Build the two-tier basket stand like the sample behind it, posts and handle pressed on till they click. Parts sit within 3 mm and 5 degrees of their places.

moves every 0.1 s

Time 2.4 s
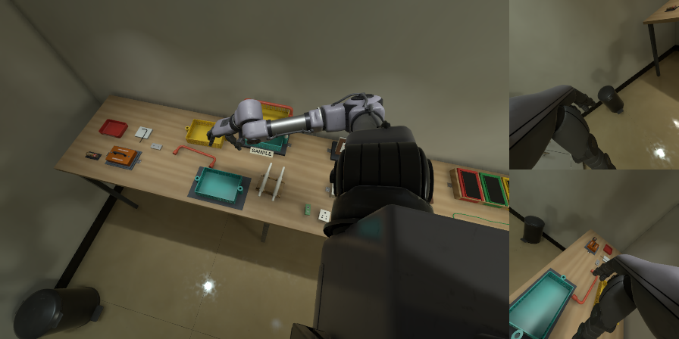C562 R472677371500600500403500525096t515488623i526605624m505606625r484606622l460602603e574611351 L369699161500600500597500475096t515512623i526395624m505394625r484394622l460398603e472640159 E424563

hold
R496497501 L501500500500498500500t500497501i500503501m500504500r500504500l501503501
R491493502 L503500500500495500500t500493501i499507501m500507500r501507500l501505503
R484487504 L505499501500491500500t500490501i499510501m500510500r501510500l502507503
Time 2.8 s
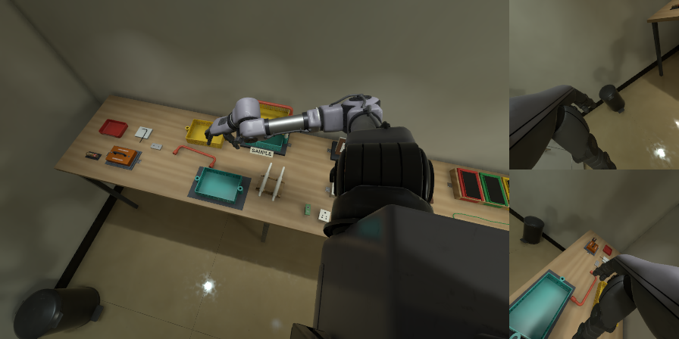C562 R470675372500600500403500525096t515488623i526605624m505606625r484606622l460602603e573612351 L370699161500600500598500479092t515507624i525400626m505399625r484399622l461402605e473640159 E424563

R478483506500500499500 L507499502500488500500t500489500i499510500m500511500r501510500l501506503
R476481506 L509498502500485500500t500490500i499510500m500511500r501511500l501505502
R477482506500500500500 L511497502500482500500t500490500i499510500m500511500r501511500l501506502
R483487505 L512497502500481500500t500489500i499510500m500511500r501511500l502508502
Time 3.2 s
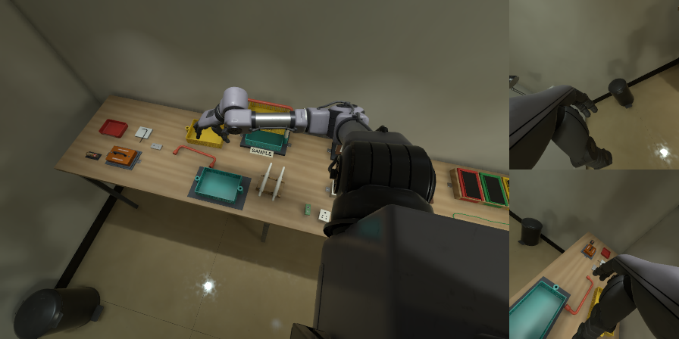C562 R461669374501600500403501525096t515488623i526605624m505606625r484606622l460602603e564618349 L374698162500600500600500499069t515496624i524412626m505411625r485411622l463408608e479644161 E424563

R487490503 L513497502500481500500t500488500i499510500m500511500r501511500l502509502
R493494501 L514497502500481500500t500494500i499506500m500507500r501506500l502509501
R497498501 L515497502500481500500t500487498i500506499m500503499r500505500l502508500
L516498502500480499500t500501500i500502500m500501500r500501500l500500499
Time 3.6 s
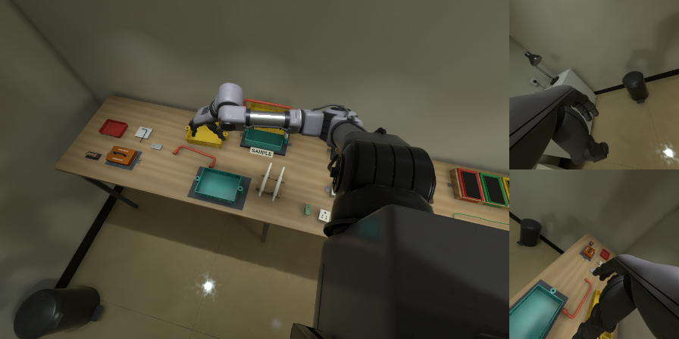C562 R458666375501600500403501525096t515488623i526605624m505606625r484606622l460602603e560620349 L379696163500600500596500527048t515484624i523421626m505421625r486421622l465420610e485647165 E424563

R500500500500500501500 L516497502500481499500t500499500i500503500m500503500r500503500l500500499
L515497502500482500500t500496500i500504500m500502500l501503500
L515498502500482500500t502474495i499513498m500506499
L513498502500484499500t500501500i500501500m500501500
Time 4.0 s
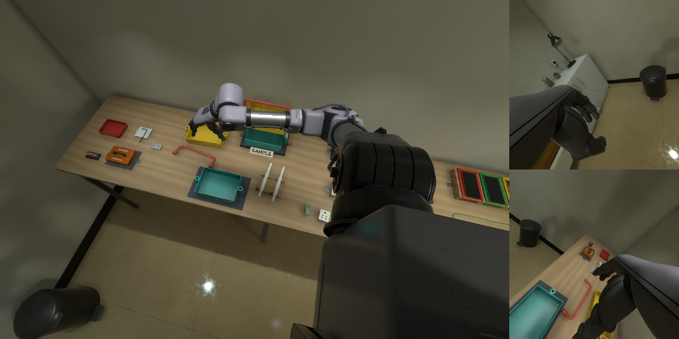C562 R458666375500600500403500525096t515488623i526605624m505606625r484606622l460602603e560620349 L387695163500600501584500554026t516470622i522431625m505426625r487424622l466423609e489649170 E424563

L511498501499487499500t499506501i500497500
L509499501499490500500t499513502
L506499500500493500500
L503499500
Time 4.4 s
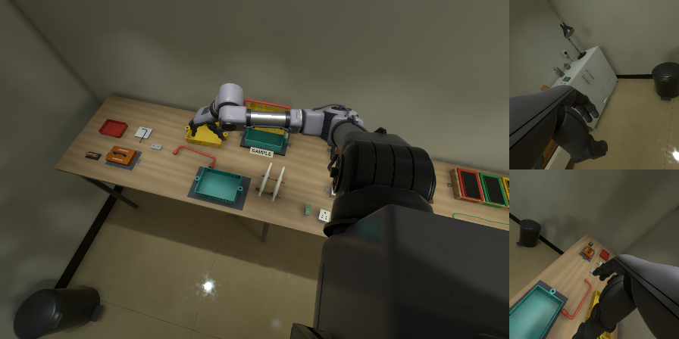C562 R458666375500600500403500525096t515488623i526605624m505606625r484606622l460602603e561620349 L390694164500600500576500565041t515481624i523425625m505425625r487424622l466424609e490649173 E424563

L501499500500499500500
hold
hold
hold
B500500498
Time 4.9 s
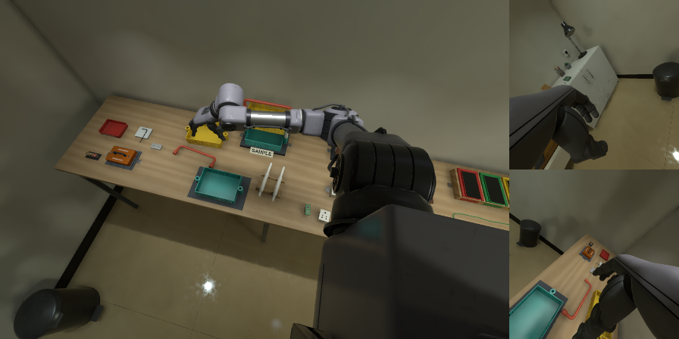C562 R458666375500600500403500525096t515488623i526605624m505606625r484606622l460602603e560620349 L390694164500600500576500565042t515481624i523425625m505425625r487424622l466424609e491649173 E424563

B499499493
B499498486
B498496479
B497495472
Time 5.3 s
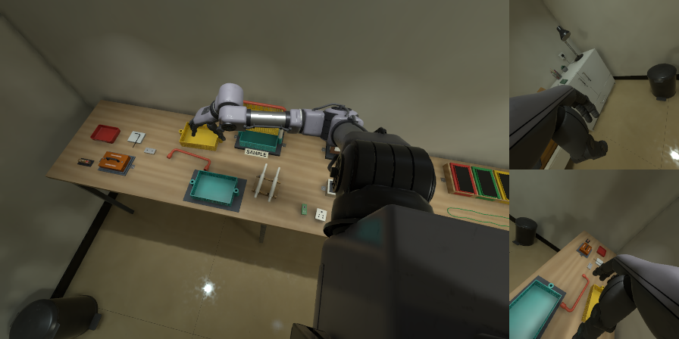C562 R457666375500600500403500525096t515488623i526605624m505606625r484606622l460602603e559620349 L390694164500600500576500565042t515481624i523425625m505425625r487424622l466424609e491649172 E424563

B496495466
B496494459
B495493453
B494491447
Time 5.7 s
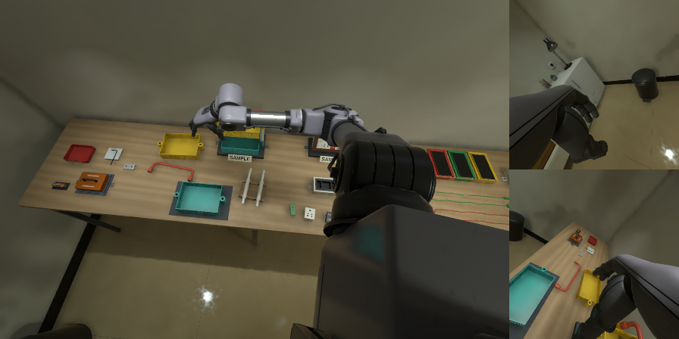C562 R457666375500600500403500525096t515488623i526605624m505606625r484606622l460602603e558620349 L390694164500600500576500565042t515481624i523425625m505425625r487424622l466424609e491649172 E424563

B494491441
B493490436
B492489430
L501501501 B492489428
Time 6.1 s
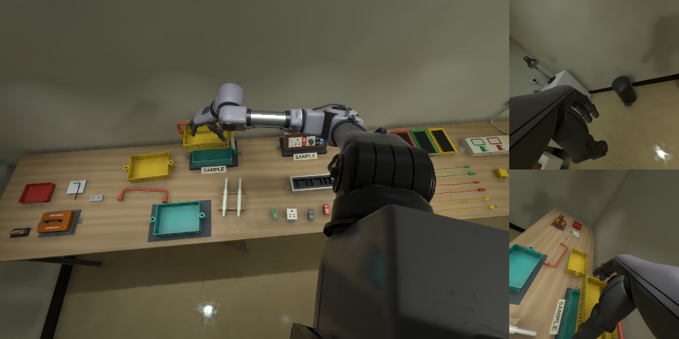C562 R458666375500600500403500525096t515488623i526605624m505606625r484606622l460602603e557620349 L390694164500600500576500565042t515481624i523425625m505425625r487424622l466424609e491649171 E424563

B492488423
B491488420
B491487418
B490487415
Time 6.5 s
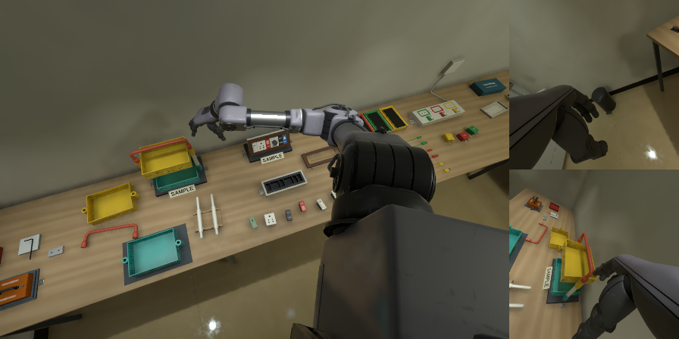C562 R458666375500600500403500525096t515488623i526605624m505606625r484606622l460602603e556620349 L390694164500600500576500565042t515481624i523425625m505425625r487424622l466424609e492649171 E424563

B490487414
B490487413
B491487414
B491487414
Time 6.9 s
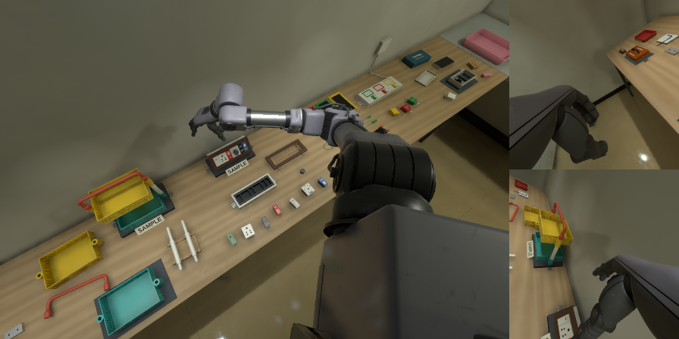C562 R457666375499600500403500525096t515488623i526605624m505606625r484606622l460602603e556620349 L390694164500600500576500565042t515481624i523425625m505425625r487424622l466424609e492649171 E424563

B490487413
B490487416
B491487417
B492488420
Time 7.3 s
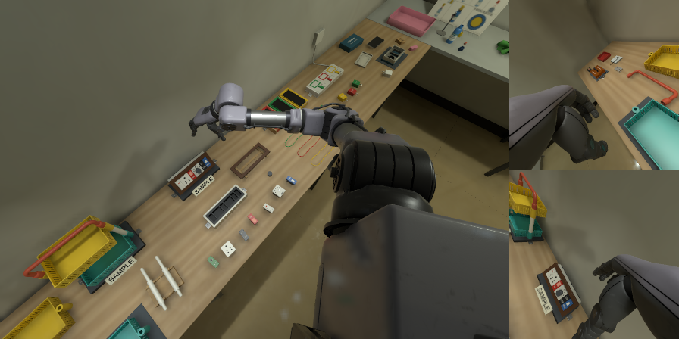C562 R458666375499600500403500525096t515488623i526605624m505606625r484606622l460602603e556620349 L390694164500600500576500565042t515481624i523425625m505425625r487424622l466424609e492649171 E424563

B492489424
R500501499 B492489428
B492489429
B493490435
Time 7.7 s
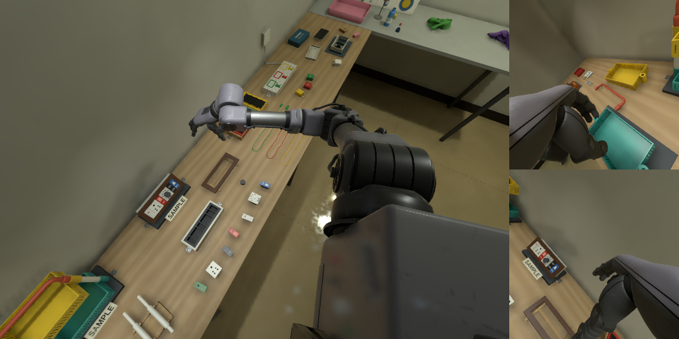C562 R458666375500600500403500525096t515488623i526605624m505606625r484606622l460602603e557620349 L390695164500600500576500565042t515481624i523425625m505425625r487424622l466424609e491649172 E424563

B494491440
B494491445
B495492451
B495493457
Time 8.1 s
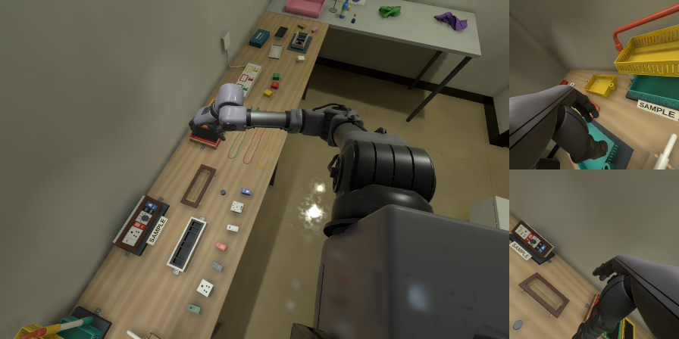C562 R458666375500600500403500525096t515488623i526605624m505606625r484606622l460602603e561620349 L390694164500600500576500565042t515481624i523425625m505425625r487424622l466424609e490649173 E424563

B496494464
B497495471
B498497477
B498498484
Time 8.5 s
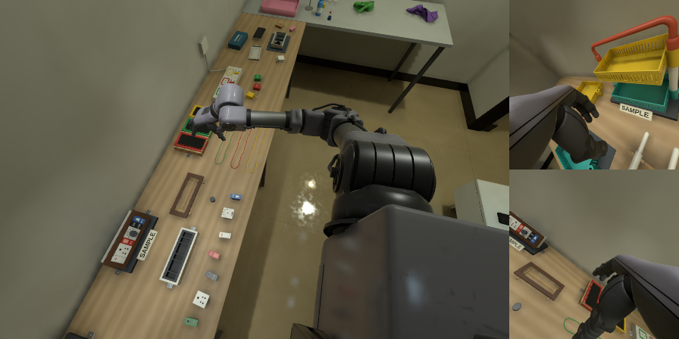C562 R458666375500600500403500525096t515488623i526605624m505606625r484606622l460602603e560620349 L390694164500600500576500565042t515481624i523425625m505425625r487424622l466424609e491649173 E424563

B499499492
hold
hold
hold
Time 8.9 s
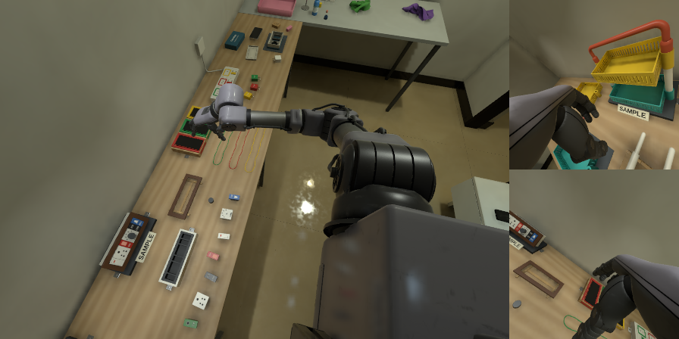C562 R457666375500600500403500525096t515488623i526605624m505606625r484606622l460602603e561620349 L390694164500600500576500565042t515481624i523425625m505425625r487424622l466424609e491649173 E424563

hold
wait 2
R500505500e500505500 L500505500e500505500
R500512500e500512500 L500512500e500512500
R500520500e500520499 L500520500e500519500
